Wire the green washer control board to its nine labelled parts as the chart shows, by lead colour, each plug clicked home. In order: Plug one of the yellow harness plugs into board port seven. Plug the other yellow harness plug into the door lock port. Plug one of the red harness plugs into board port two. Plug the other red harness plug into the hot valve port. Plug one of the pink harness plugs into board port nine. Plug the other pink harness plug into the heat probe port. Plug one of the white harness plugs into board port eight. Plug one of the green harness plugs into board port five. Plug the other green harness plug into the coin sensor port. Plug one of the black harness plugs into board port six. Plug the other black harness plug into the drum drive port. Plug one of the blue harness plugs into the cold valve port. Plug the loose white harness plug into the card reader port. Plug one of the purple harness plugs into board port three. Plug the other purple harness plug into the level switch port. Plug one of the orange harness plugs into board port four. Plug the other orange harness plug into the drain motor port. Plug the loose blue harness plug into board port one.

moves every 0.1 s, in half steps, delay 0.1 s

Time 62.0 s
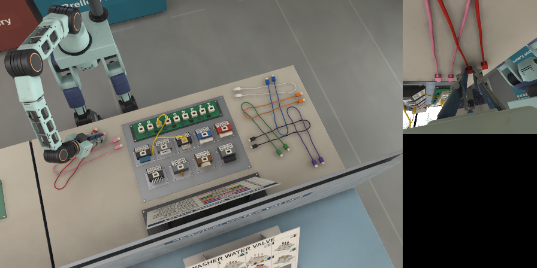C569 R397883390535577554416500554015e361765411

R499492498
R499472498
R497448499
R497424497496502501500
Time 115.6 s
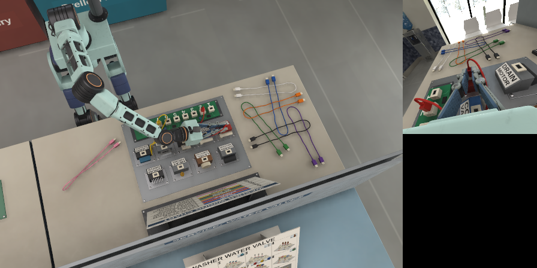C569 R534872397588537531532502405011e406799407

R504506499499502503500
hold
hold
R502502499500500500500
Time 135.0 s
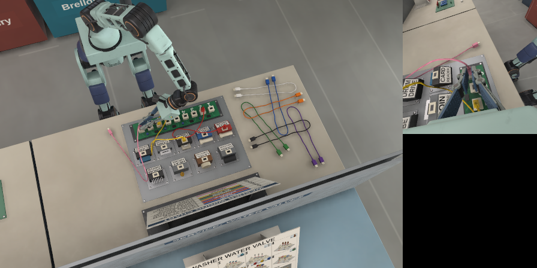C569 R449871400429566475468501595011e457753447

R496508495
hold
R497510497
R497510499
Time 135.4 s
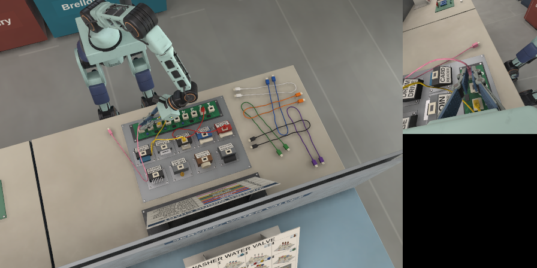C569 R449871400428565476468500595011e457754447

R497514499
R497516499
R497516499
R497514499
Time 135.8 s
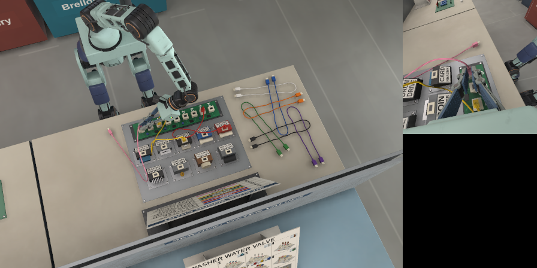C569 R449872400428565475468500595011e458754447

R497516499
R497518499
R497520497
R497522497
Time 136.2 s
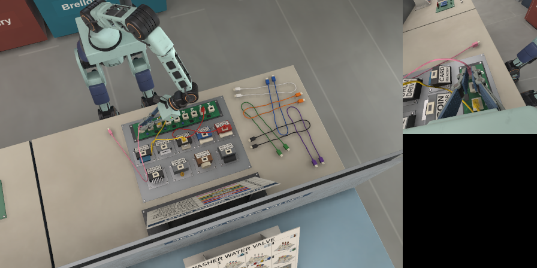C569 R449872400428564475468501595011e458755446

R499502498502500499500
R497500499501500497500
hold
hold
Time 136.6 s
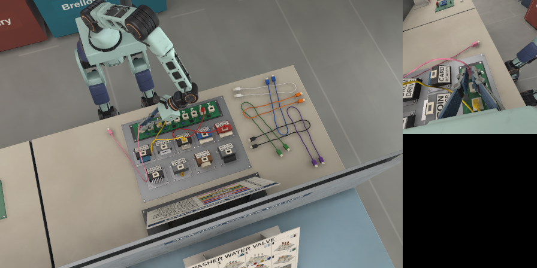C569 R449873400428565475468500595011e458755446

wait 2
R497500499
R497500499500500500510
R497500499500500500505
hold
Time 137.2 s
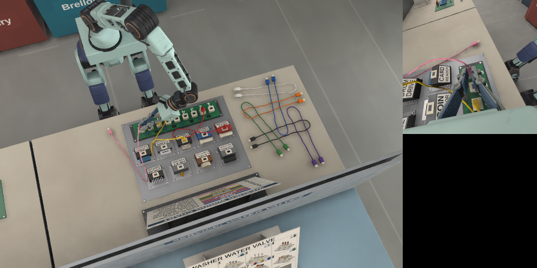C569 R449873400428565475468501595011e458755447

hold
R500500500
R500498500
R500496500
R500496500
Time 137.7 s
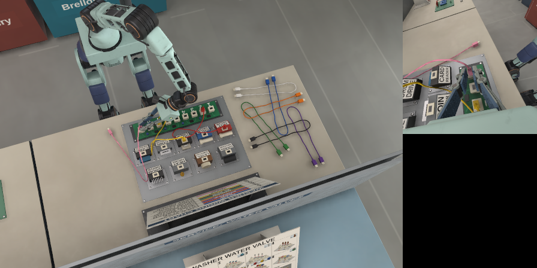C569 R448872400428565475468501595016e457754446

hold
hold
R500500500500500500484
hold
hold
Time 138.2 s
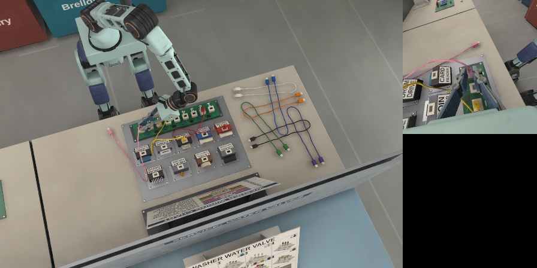C569 R448872400428565475468501595014e457754447

hold
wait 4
R500502500
R500504500
R500508500
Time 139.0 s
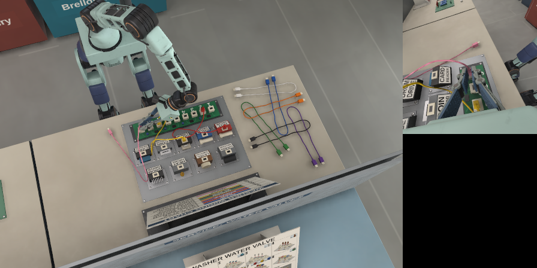C569 R448872400428565475468501595011e457754447

R500510500
R500514500
R500516500
R500518500
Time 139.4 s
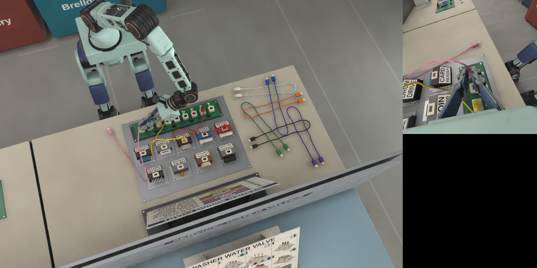C569 R448872400428564475468501595011e458755447

R500522500
R500524500
R499526498
R499528498
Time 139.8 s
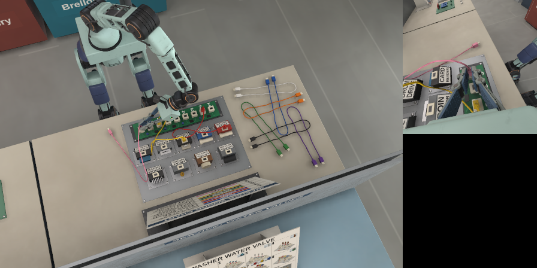C569 R448872400427564475468501595011e459756446

R499500498501500497500
hold
hold
hold
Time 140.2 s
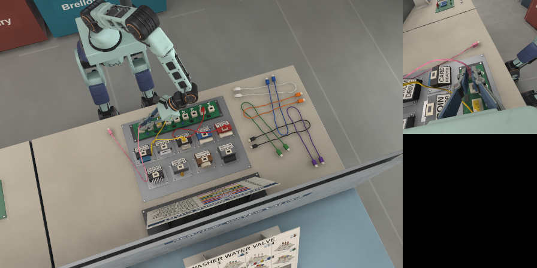C569 R448873400428565476468500595011e458755447

hold
hold
R500500500501498497513
hold
hold
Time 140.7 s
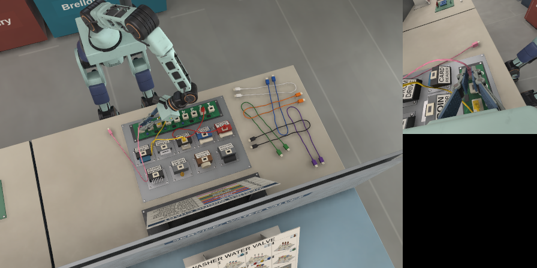C569 R448873400428565475468500595012e458755446

hold
R507494501
R520480507
R537462513
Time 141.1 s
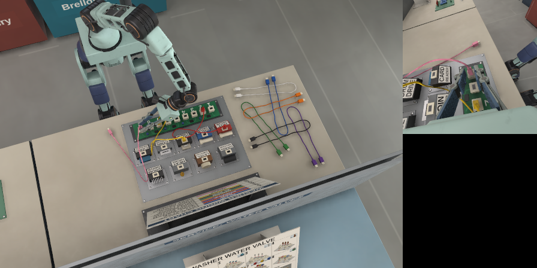C569 R449872400429566475468500595024e457754447

R553442520
R552426518501512497500
R533416508502538488500
R503424497503562481500
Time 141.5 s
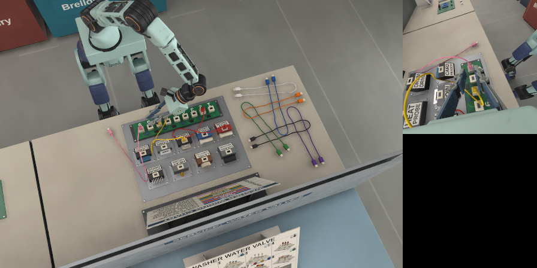C569 R459860404429567477471501596024e457750451

R481446490503576475500
R469464487500584472500
R462476485495586472500
R461482488490586476500
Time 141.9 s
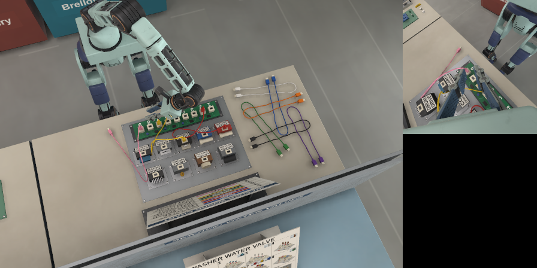C569 R457847402440579513523501597024e446745445

R460486492487586477500
R461488494481586480500
R459488495478584483500
R462490498476584488500
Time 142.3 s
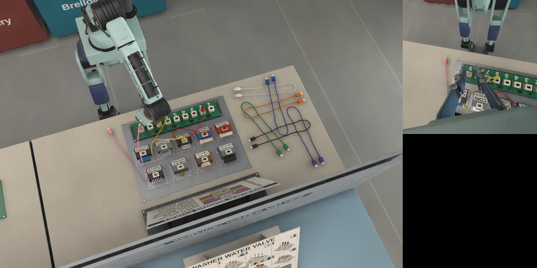C569 R448844400472590534577500564024e431738444

R461494500475584491500
R461496500474582495500
R464498501472584500500
R467500503472584505500
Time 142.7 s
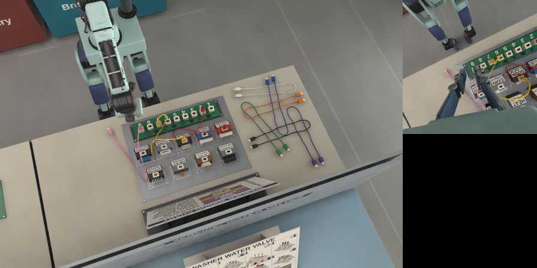C569 R439843400499597525600500506024e420729455

R469502504474584510500
R468504502475584514500
R470506501479582517500
R472506500482582520500
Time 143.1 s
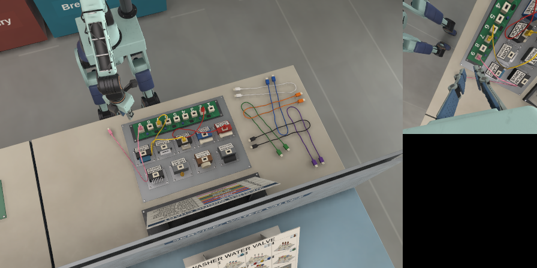C569 R432843400502600504584500445024e416722468

R476510499484580524500
R477512496486580525500
R475516497491582527500
R474520493497584529500
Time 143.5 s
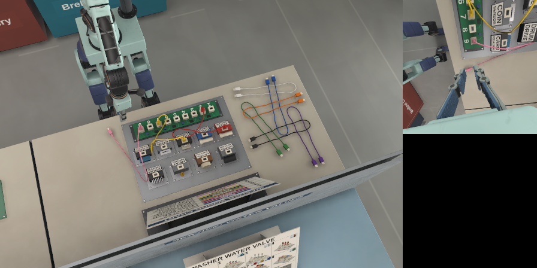C569 R427845400485599494538501407024e419722471

R475522491501584530500
R475524491504584531500
R472530490507584529500
R471538488513584527500
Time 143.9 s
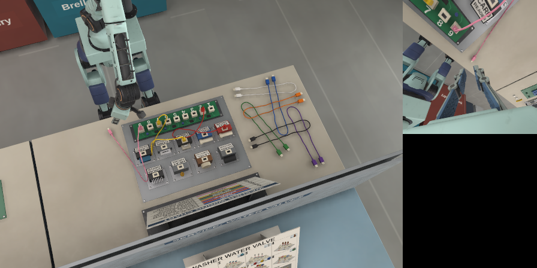C569 R421849399465593511475502403024e434730460

R471544486519584525500
R471550488519580520500
R472558490519568514500
R476562493514554509500
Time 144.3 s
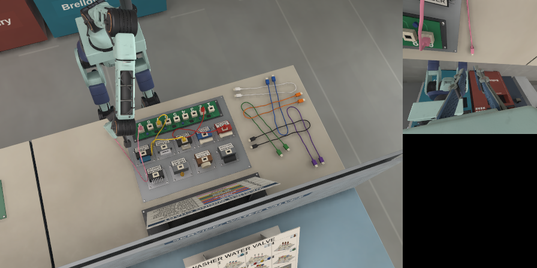C569 R415859396465582545423501437024e442751437

R483562496509532505500
R491554499503516503500
R497540499
R497524499
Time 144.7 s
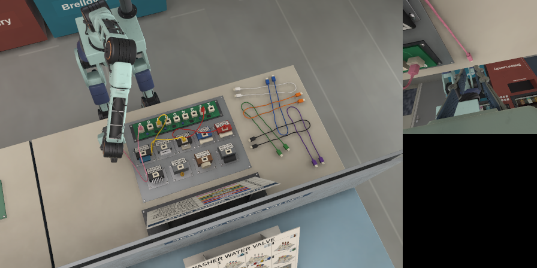C569 R411872395475576560408501461024e440767424

R498510501
hold
hold
hold
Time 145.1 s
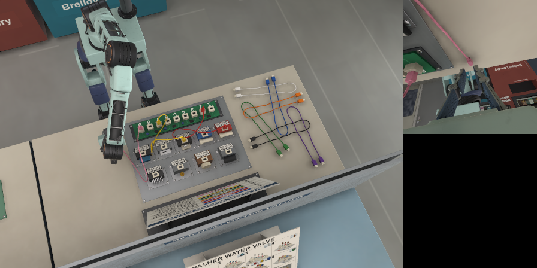C569 R411875395475577559408501461024e440769423

R499504498500492500500
R497508499500484500500
R497512499500480500500
R497512499500478500500
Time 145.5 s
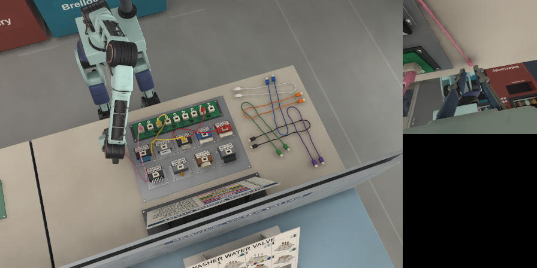C569 R410876395472577558410501456024e441769423

R498512501500484500500
R498510501500492500500
R500512500
R502512499
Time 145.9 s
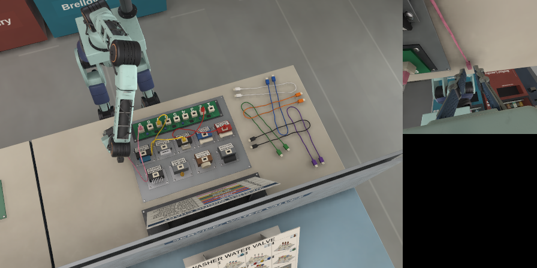C569 R410878394466577554416501446024e443769424

R502510499
R500510500
R500510500
R500508500
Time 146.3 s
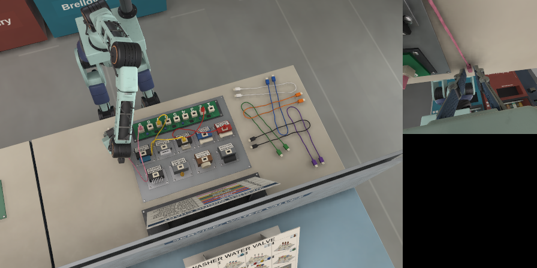C569 R410881394466577554416501446024e443771424

R500506500
R500506500
hold
R500504500
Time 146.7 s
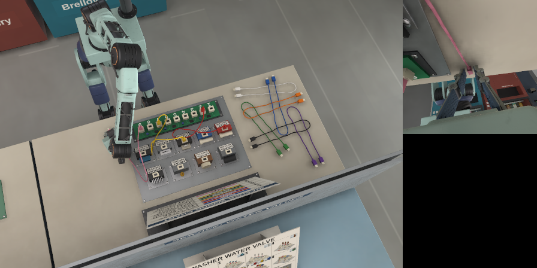C569 R410882394466577554416501446024e444772423

R500504500
R500500500
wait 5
R499500503
R499500503500500500476
